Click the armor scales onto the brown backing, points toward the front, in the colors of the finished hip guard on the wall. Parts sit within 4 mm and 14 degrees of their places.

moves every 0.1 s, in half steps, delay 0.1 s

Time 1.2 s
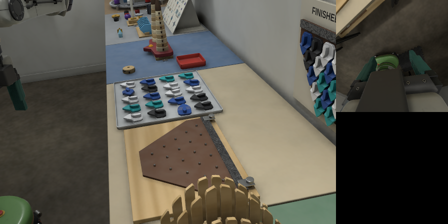C528 R400580411500600500479500402094e416527492

hold
B502499502
B506495506
B511490513
B517485519
B523480524
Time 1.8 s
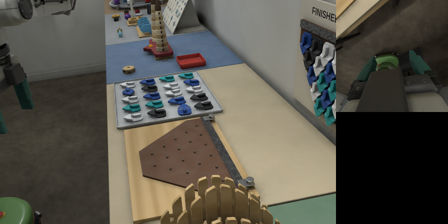C528 R407580411500600500483500402094e420527493

B528477529
B531474534
B534472537
B536470539
B537469540
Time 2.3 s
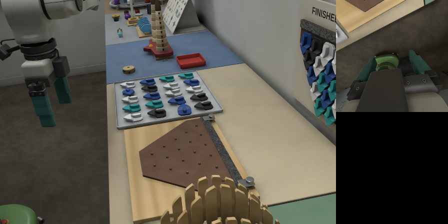C528 R432580415500600500496500400094e435527498

B537469540
B536470539
B535472537
B532474534
B528477530
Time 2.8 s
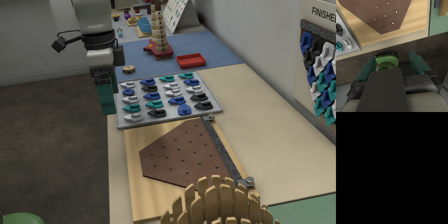C528 R460580423499600500509500400094e451527505

B524477530
B519480523
B511488512
B505500501
hold
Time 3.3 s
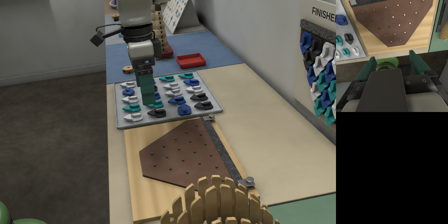C528 R472579428501600500519500402094e457526509

hold
hold
hold
hold
hold
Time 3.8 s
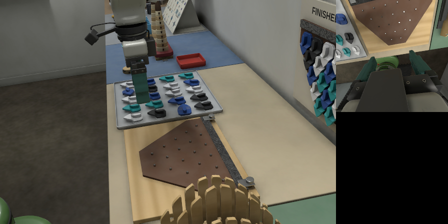C528 R473580430500600500517500401094e458526510

hold
hold
hold
hold
R496500502
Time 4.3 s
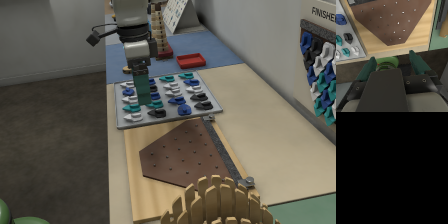C528 R473580429500600500517500401094e458526509

R496508502e494514508
R496520500e496526506
R494534496e498540502
R494544496e496550502
R494554496e492556500
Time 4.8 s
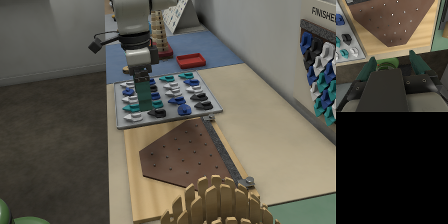C528 R472587430500600500517500401094e457533510

R496548496e494550502
R496540498e496546502
R496538498e498544502
R496538496e498546500
R496540496e498548500
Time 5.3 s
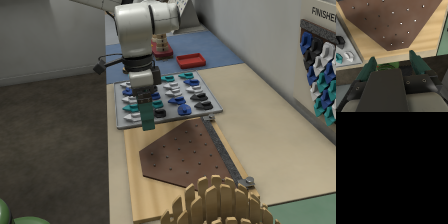C528 R473599430500600500517500401094e457544510

R494544496e496550500
R496542498e496548502
R496538498e496546502
R496532496e498544500
R494524496e500538500
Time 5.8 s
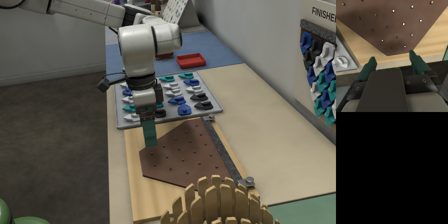C528 R473610430500600500517500401094e457555510

hold
hold
hold
R496502496
hold
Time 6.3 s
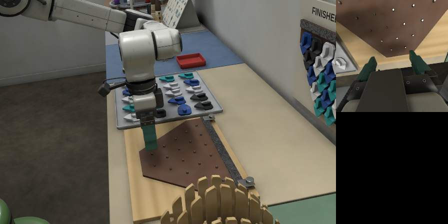C528 R473611430500600500517500401094e457557510

R496500500500500500460
R493500514500500500460
R492500534500500500460
R489500564
R486500591e448500586
R481500611500500500460e431496599
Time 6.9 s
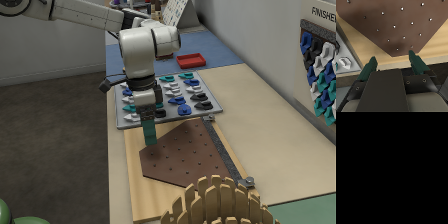C528 R471611440500600499517499401082e450557524

R478500621502500500460e419494600
R474500623502500500460e410492594
R472500623500500500464e404486586
R468500623e400482576
R466500621
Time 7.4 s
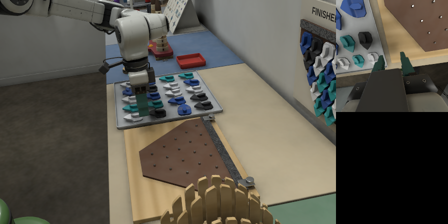C528 R465611473501600499517499401037e422552551

R465500613
R465500603
R472500577
R482500549
R489500522
